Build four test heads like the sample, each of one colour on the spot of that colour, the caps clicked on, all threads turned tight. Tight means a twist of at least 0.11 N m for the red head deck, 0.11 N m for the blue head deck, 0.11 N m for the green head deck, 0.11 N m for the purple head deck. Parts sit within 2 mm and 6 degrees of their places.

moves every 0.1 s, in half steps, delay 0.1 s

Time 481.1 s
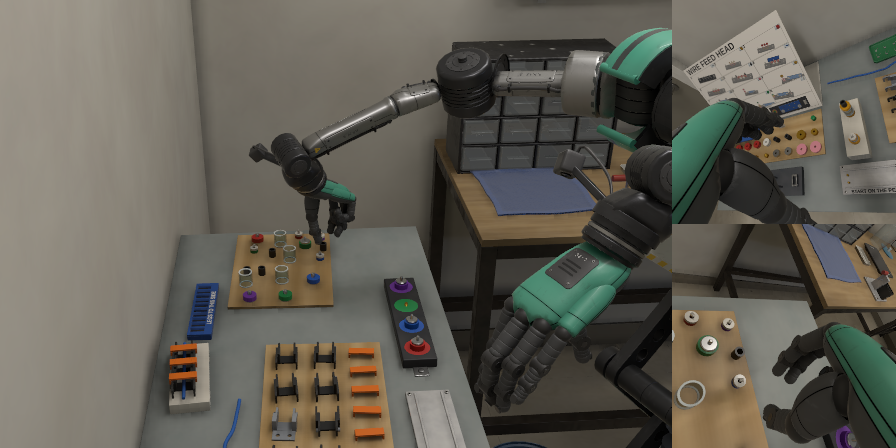C528 R492691599501600499560500580029t515524624i523568625m506569625r490540566l479539559e555617596 L549629412500600500589500546096t515512623i521394624m504394625r487393622l472396602e636633407

R460522574502452502500
R474526547502464502500
R485524529502476502500
R493516512
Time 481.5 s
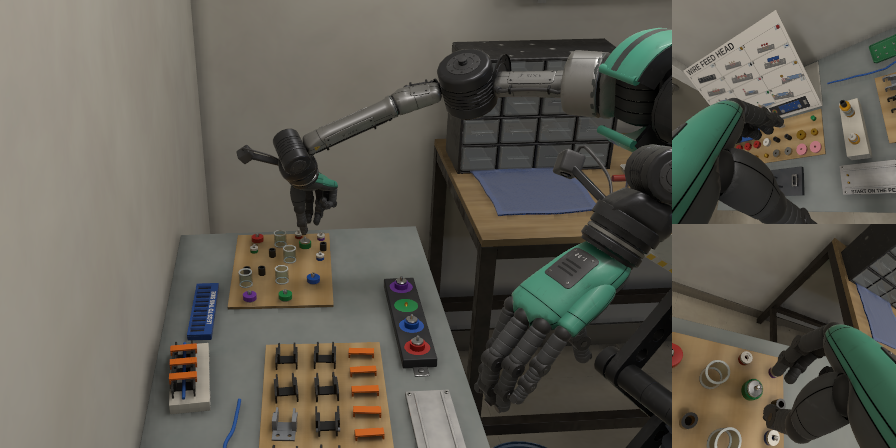C528 R484695614501600500531500595029t515524624i523568625m506569625r490540566l479539559e556618598 L549629413500600500589500546096t515512623i521394624m504394625r487393622l472396602e636633407

hold
hold
hold
R500512498
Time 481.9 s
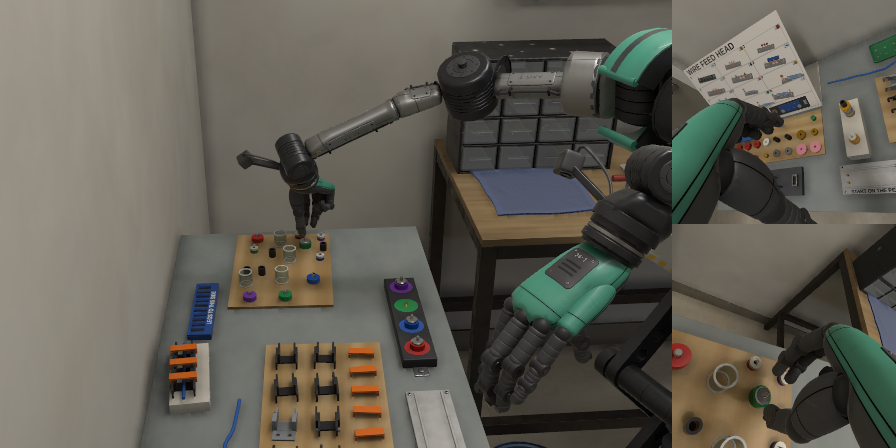C528 R483697615501600500526500596029t515524624i523568625m506569625r490540566l479539559e556619598 L549629412500600500589500546096t515512623i521394624m504394625r487393622l472396602e636633407

R500526498
R500536498
R498534500
R500526500
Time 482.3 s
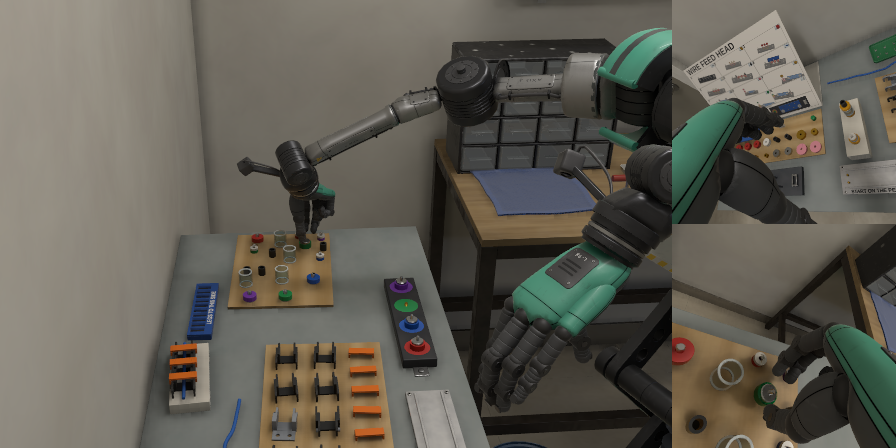C528 R483701615500600500526500596029t515524624i523568625m506569625r490540566l479539559e555621596 L549629412500600500589500546096t515512623i521394624m504394625r487393622l472396602e636633407

R500516500
R502508500
hold
hold
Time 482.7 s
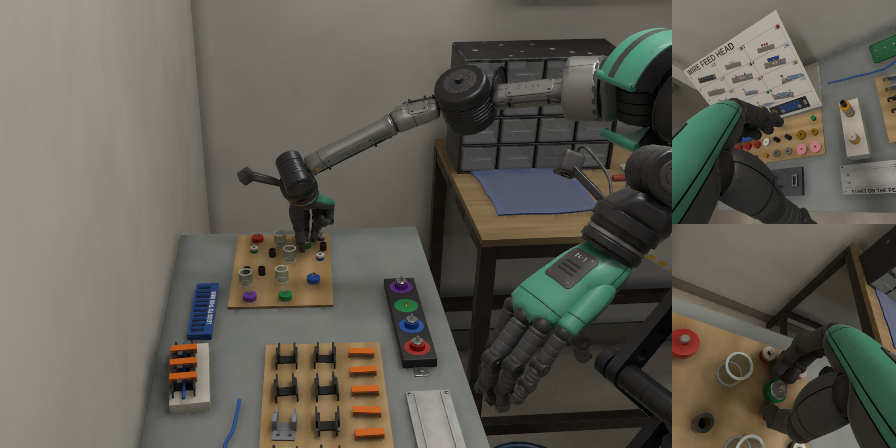C528 R483705615500600500526500596029t515525624i523568625m506569625r490540566l479539559e554623594 L549629412500600500589500546096t515512623i521394624m504394625r487393622l472396602e636633407

hold
Rt500503500i500498500m500497500
R500500500t500505500i500496500m500496500
Rm500496500
Rt500505500i500496500m500496500
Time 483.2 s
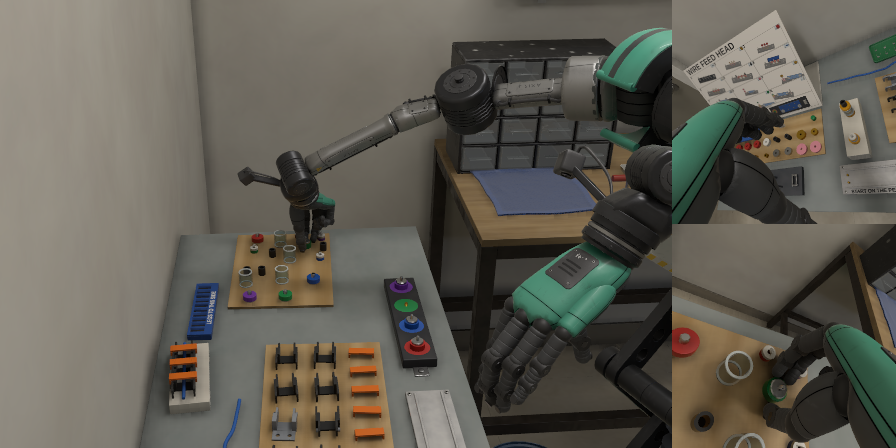C528 R483705615500600500526500596025t515526624i523566625m506566625r490540566l479539559e555623594 L549629412500600500589500546096t515512623i521394624m504394625r487393622l472396602e636633407

Rt500505500i500496500m500496500
Rt499500500i500501500m500496500
Rt500500499m500495500
Rt500506498i500497499m500499499
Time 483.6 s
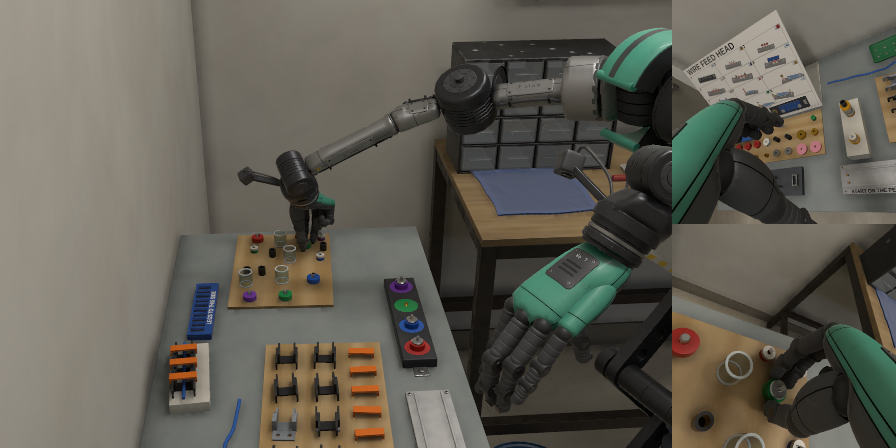C528 R483705615500600500526500596020t515528625i524564626m506562625r490540566l479539559e555623594 L550629412500600500589500546096t515512623i521394624m504394625r487393622l472396602e636633407

Rt501514497i499493499m500497498r500500498l500501498
Rt501513497r500500497l501500497
R500496500t501513497m500496498r500500497l501501497
R500480500t501514496i499493498m500495498r500500497l501501498
